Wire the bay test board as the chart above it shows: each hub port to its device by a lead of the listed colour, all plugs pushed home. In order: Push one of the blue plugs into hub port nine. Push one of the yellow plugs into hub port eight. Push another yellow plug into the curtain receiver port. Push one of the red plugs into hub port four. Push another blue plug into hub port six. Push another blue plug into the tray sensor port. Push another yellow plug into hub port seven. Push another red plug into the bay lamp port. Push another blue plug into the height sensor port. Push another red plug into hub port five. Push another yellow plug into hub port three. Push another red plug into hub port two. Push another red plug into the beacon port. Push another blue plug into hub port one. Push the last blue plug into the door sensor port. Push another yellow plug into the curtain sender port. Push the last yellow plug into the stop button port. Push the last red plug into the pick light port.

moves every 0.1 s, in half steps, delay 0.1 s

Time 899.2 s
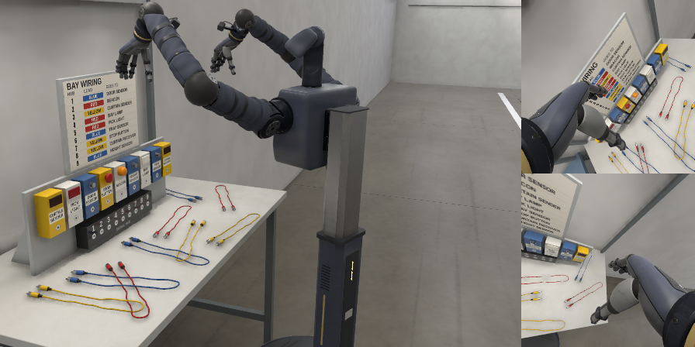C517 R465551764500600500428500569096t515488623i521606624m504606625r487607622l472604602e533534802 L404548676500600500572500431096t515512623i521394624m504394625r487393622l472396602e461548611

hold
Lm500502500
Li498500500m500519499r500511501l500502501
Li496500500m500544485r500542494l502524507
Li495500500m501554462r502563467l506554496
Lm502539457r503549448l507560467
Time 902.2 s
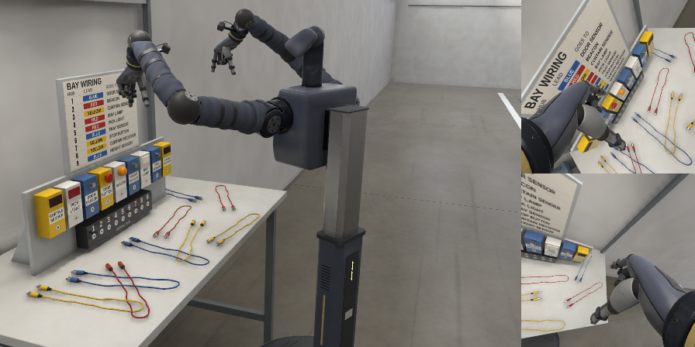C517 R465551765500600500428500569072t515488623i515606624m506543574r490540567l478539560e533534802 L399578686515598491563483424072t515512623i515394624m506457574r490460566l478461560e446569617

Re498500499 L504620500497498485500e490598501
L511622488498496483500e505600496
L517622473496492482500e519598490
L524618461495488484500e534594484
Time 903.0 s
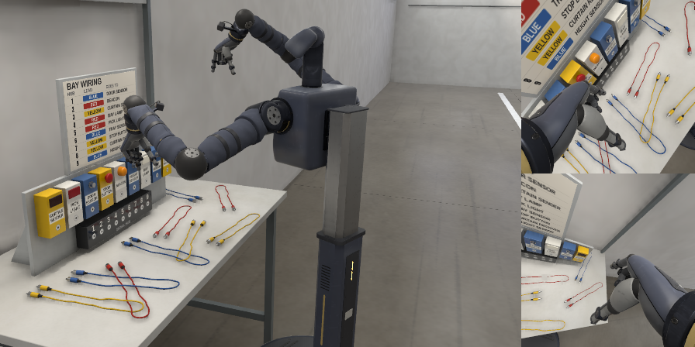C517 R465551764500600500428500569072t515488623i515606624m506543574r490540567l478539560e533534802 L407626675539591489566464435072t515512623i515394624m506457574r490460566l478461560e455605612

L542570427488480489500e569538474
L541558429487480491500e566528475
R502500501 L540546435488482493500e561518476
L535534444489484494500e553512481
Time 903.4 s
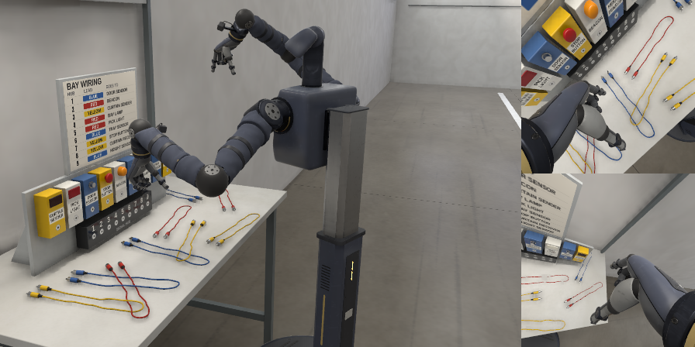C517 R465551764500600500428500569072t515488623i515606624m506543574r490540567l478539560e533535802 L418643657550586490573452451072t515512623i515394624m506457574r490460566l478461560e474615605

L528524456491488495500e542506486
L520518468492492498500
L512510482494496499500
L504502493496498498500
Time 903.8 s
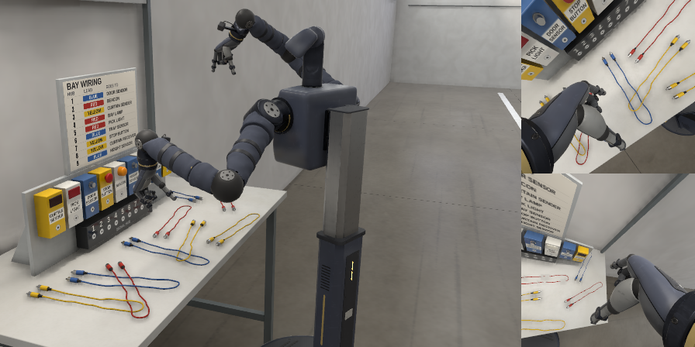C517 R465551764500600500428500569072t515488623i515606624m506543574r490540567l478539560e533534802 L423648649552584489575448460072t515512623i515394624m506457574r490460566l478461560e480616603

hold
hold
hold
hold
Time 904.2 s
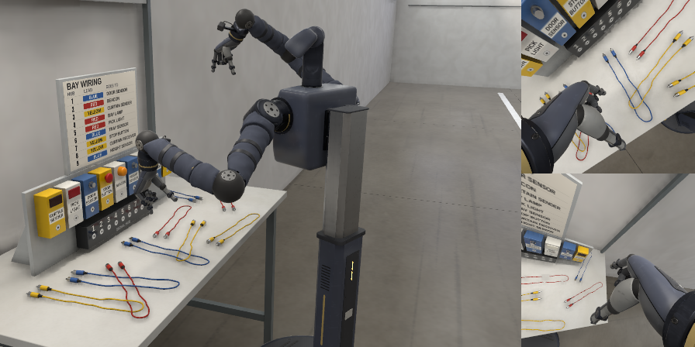C517 R465551764500600500428500569072t515488623i515606624m506543574r490540567l478539560e533534802 L424648648553584488575447461072t515512623i515394624m506457574r490460566l478461560e480616603

hold
R501502503498498499500
R499506506496498500500
R500508509492496498500
R500510512489496499500e497524519
R501514514488494498500e495532522
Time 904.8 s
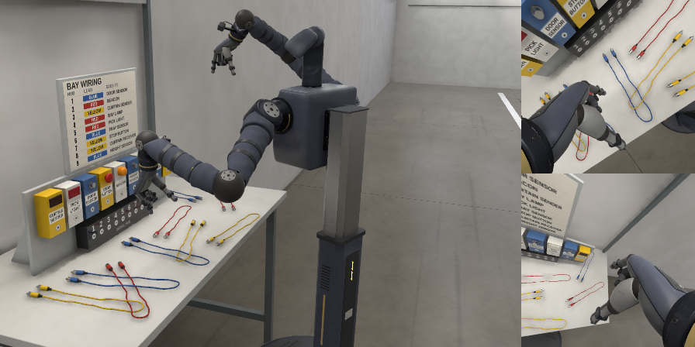C517 R465552765501600497427503568072t515488623i515606624m506543574r490540567l478539560e533536804 L424648648553584488575447461072t515512623i515394624m506457574r490460566l478461560e480616603

R499516518486494497500e498534524
R500518521483492498500e498542529
R501522523480492498500e501550532
R503526529480492498500e502556533
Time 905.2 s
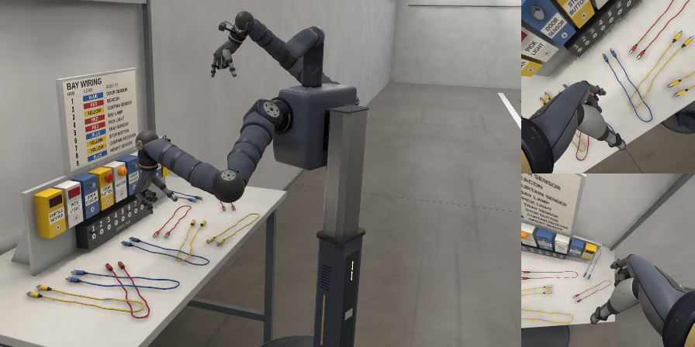C517 R465555768503599486424511563072t515488623i515606624m506543574r490540567l478539560e532544810 L424648648553584488575447461072t515512623i515394624m506457574r490460566l478461560e480616603

R502528533478492499500e504562534
R502532538475492500500e508568536
R505536541475492500500e512574536
R508540548475494500500e516580534
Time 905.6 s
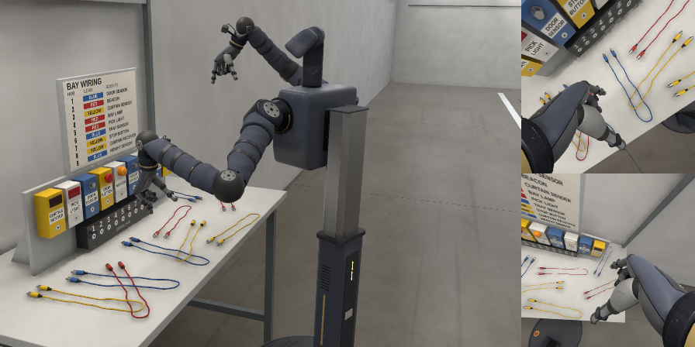C517 R466562776505594467420523555072t515488623i515606624m506543574r490540567l478539560e534561819 L424648648553584488575447461072t515512623i515394624m506457574r490460566l478461560e480616603

R510544553474496502500e521586532
R512550557471496503500e527588530
R518554560471498503500e533592527 Le501498498
R522562564473500504500e539594521
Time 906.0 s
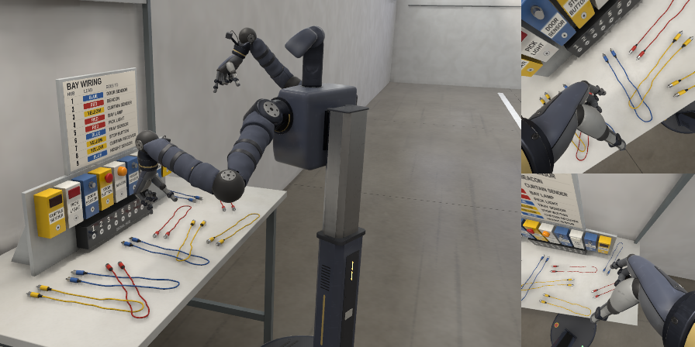C517 R467570785505587451418531547072t515488623i515606624m506543574r490540567l478539560e538576824 L423648648553584488575447461072t515512623i515394624m506457574r490460566l478461560e481615603

R527568567475502504500e546600516
R531570569475504504500e553596511
R539578571477506505500e561596506
R548582571477508504500e568590501
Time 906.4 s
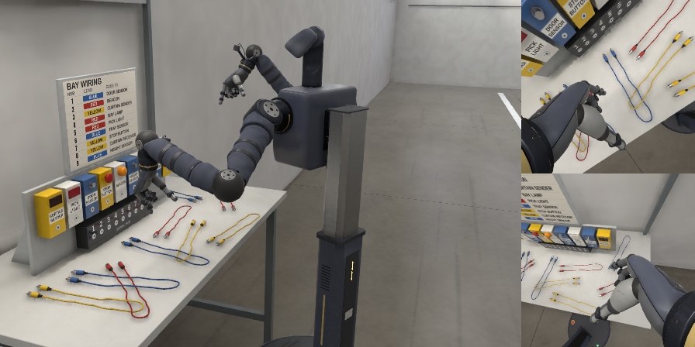C517 R474587801501574433417538541072t515488623i515606624m506543574r490540567l478539560e552602828 L423648648553584488575447461072t515512623i515394624m506457574r490460566l478461560e480616603

R556586569480512503500e575588493
R561590567483514502500e580582487
R569592565488514500500e585576482
R577592563491514500500e588566477
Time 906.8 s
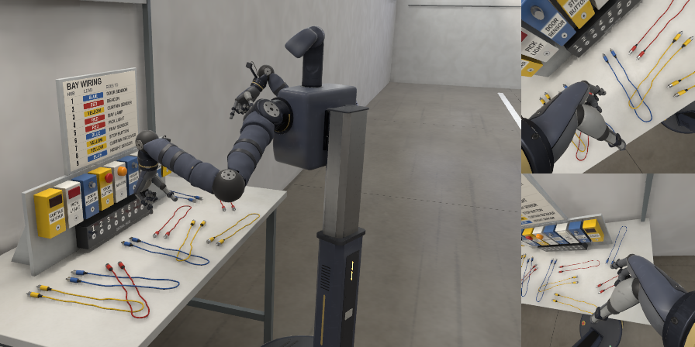C517 R486605816493564423420542543072t515488623i515606624m506543574r490540567l478539560e569620826 L424648648553584488575447461072t515512623i515394624m506457574r490460566l478461560e480616603

R585592558492514498500e592558473
R592588552496516495500e594548469
R598584546498516495500e595538468
R601578541499514493500e595526468
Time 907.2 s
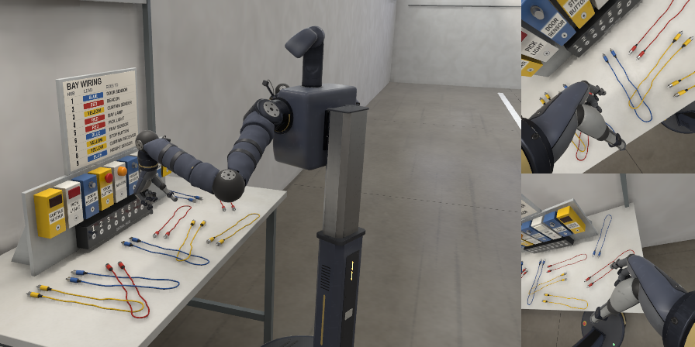C517 R502623827485560422425545549072t515488623i515606624m506543574r490540567l478539560e585630821 L424648648553584488575447461072t515512623i515394624m506457574r490460566l478461560e480616603

R603572536503512490500e593516467
R606564531507510488500e592506466
R605556525508508486500
R602548522509508487500
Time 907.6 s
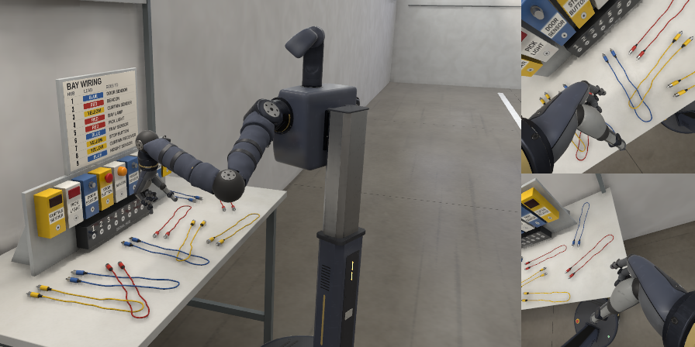C517 R524639835481563425434549557072t515488623i515606624m506543574r490540567l478539560e606634813 L424648648553584488575447461072t515512623i515394624m506457574r490460566l478461560e480616603

R601538519510506485500
R597530514511502483500e573476474
R591524513511500483500e567468477
R583516511511498483500e559466480
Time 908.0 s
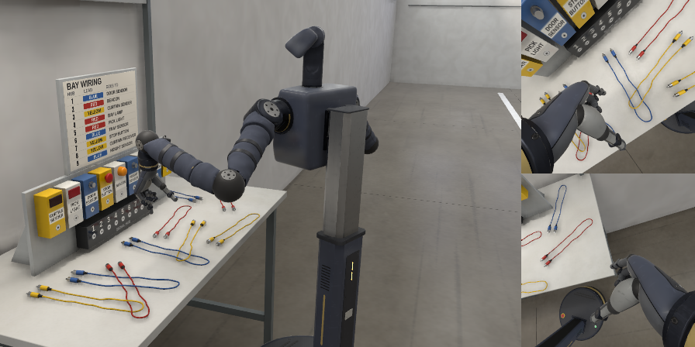C517 R547648840485570430442551564072t515488623i515606624m506543574r490540567l478539560e623630807 L424648648553584488575447461072t515512623i515394624m506457574r490460566l478461560e480616603

R578510508511496483500e553464483
R571506507511496483500e549462486
R562502507511494483500e542460489
R554498505510492485500e536460492
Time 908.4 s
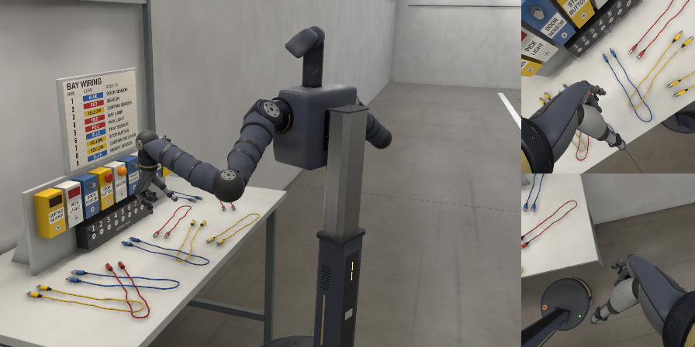C517 R564651842495577437447552567072t515488623i515606624m506543574r490540567l478539560e635623802 L424648648553584488575447461072t515512623i515394624m506457574r490460566l478461560e480616603

R547496505510492485500e531462494
R541494504509492487500e525464496
R537494504507492488500e522464498
R530494503506492489500e516468500
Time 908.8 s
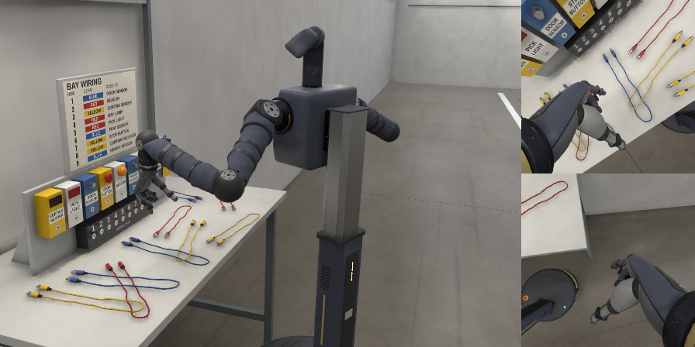C517 R576650844507582443448552569072t515488623i515606624m506543574r490540567l478539560e642615801 L424648648553584488575447461072t515512623i515394624m506457574r490460566l478461560e480616603

R524494502506492489500e513474500
R520494502505492491500e511476501
R515494501504492493500e508480502
R512494502503494495500e505482503
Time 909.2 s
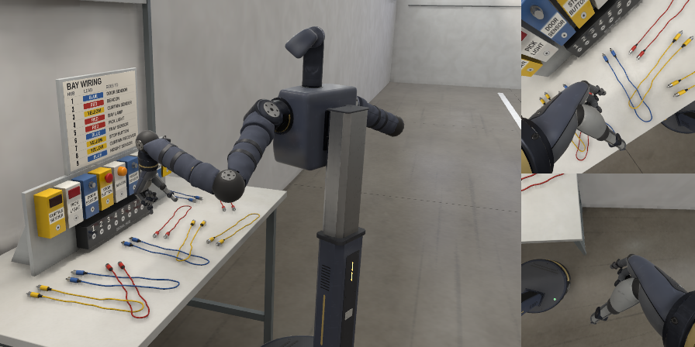C517 R582649844516584447448553568072t515488623i515606624m506543574r490540567l478539560e645609801 L424648648553584488575447461072t515512623i515394624m506457574r490460566l478461560e480616603

R510496503503496495500e504486502
R506498501502496496500e501490503
Re502494501
hold
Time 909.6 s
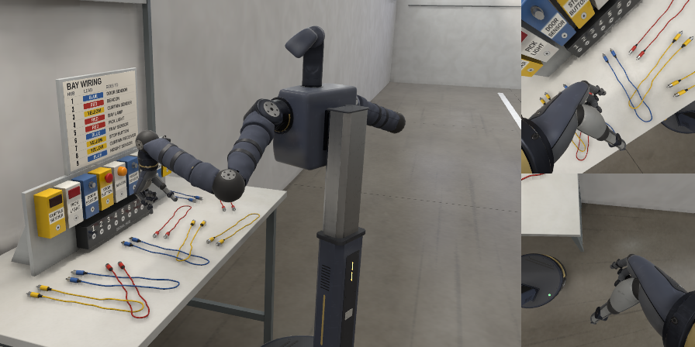C517 R584648845521584450447553567072t515488623i515606624m506543574r490540567l478539560e646606801 L424648648553584488575447461072t515512623i515394624m506457574r490460566l478461560e480616603

hold
B503500500
B513500500
R499500502 B527500500
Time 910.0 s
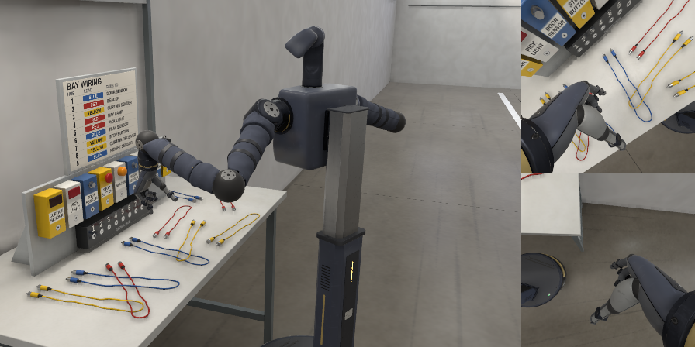C517 R584648845521584450447553567072t515488623i515606624m506543574r490540567l478539560e645606802 L423648648553584488575447461072t515512623i515394624m506457574r490460566l478461560e479616605

B535500500
B533500500
B520500500
B506500504
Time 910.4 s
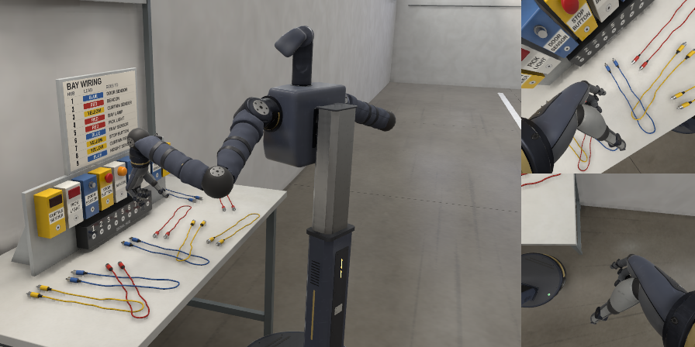C517 R572649856522584450448554566072t515488623i515606624m506543574r490540567l478539560e635606811 L412648659554584488575446462072t515512623i515394624m506457574r490460566l478461560e470616613

B499500516
B499500533
R497500501 L501502498 B500500548
L490504506 B500500559
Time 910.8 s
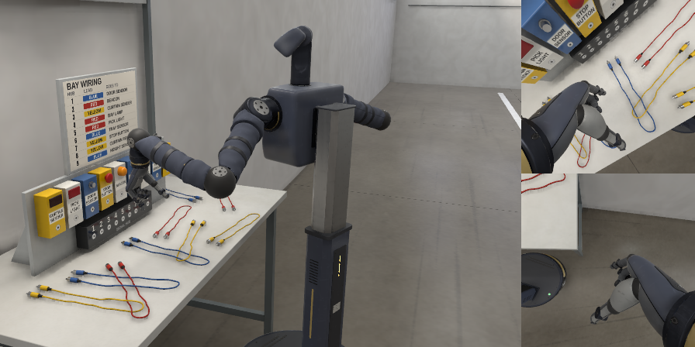C517 R565648856524584452443552563072t515488623i515606624m506543574r490540567l478539560e627606819 L418648649553584492578447466072t515512623i515394624m506457574r490460566l478461560e479616607

R490502506 L494502503 B500500566
B500500570
R506496494 B500500569
B500500564
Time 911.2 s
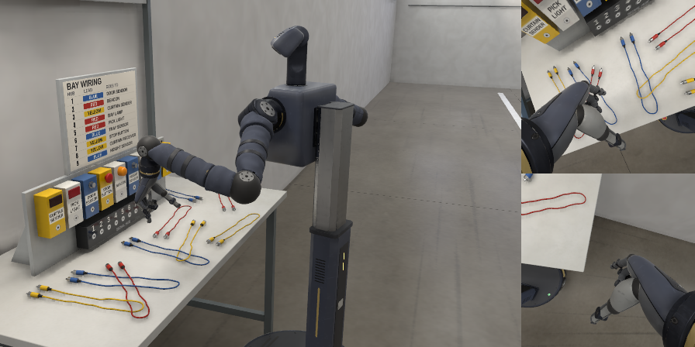C517 R534648858534584457432553550072t515488623i515606624m506543574r490540567l478539560e603605833 L432648625554584503583447483072t515512623i515394624m506457574r490460566l478461560e502616596

B500500555
B500500543
R501502503 B500500529
R504500500 L500498500 B500500513
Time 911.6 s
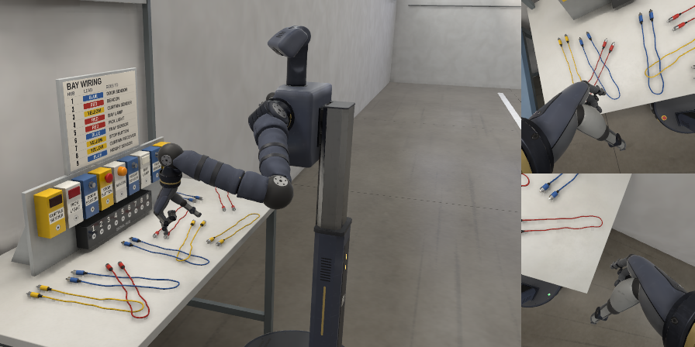C517 R513648854540584463425553540072t515488623i515606624m506543574r490540567l478539560e588605839 L446648610553584511585447495072t515512623i515394624m506457574r490460566l478461560e516616591

R507498499 L499500502
hold
R499502502
hold
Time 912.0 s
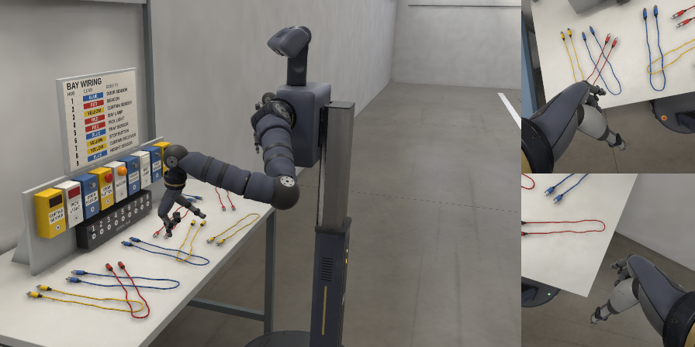C517 R511648854540584464424553538072t515488623i515606624m506543574r490540567l478539560e586606840 L448648608553584512585447497072t515512623i515394624m506457574r490460566l478461560e519616591

hold
hold
L494506511501494503500t500497501i500503501
L486512526503488506500t500489502i500511502
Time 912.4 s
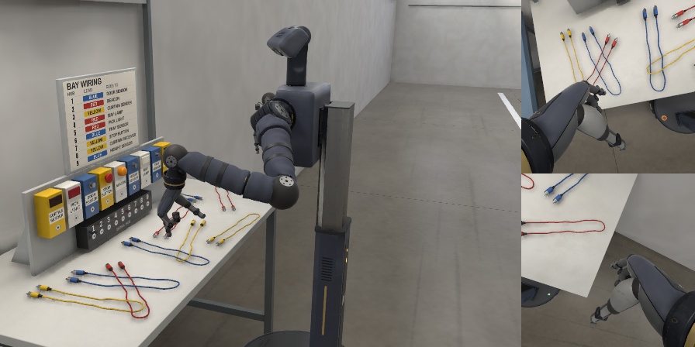C517 R511648854540584464424553538072t515488623i515606624m506543574r490540567l478539560e586606840 L448648608553584512585447497072t515512623i515395624m506457574r490460566l478461560e518616591

L472524546507478513500t500489501i500511501
L460534565508468518500t500489500i500513497
L453542582508460523500t500491496i500511491
L448546590506456526500t500490491i501513483
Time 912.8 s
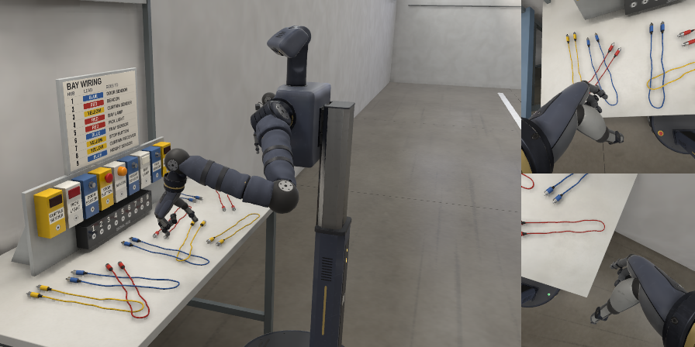C517 R511648854540584464424553538072t515488623i515606624m506543574r490540567l478539560e586606840 L442653617543587523588454509052t515500625i515409625m506457574r490460566l478461560e518621593

L447546594506454526500t501488483i501511486
L446546596504454525500t501491486i501510492
L443546596502456526500t501489491i501510498
L443546596502456526500t501490497
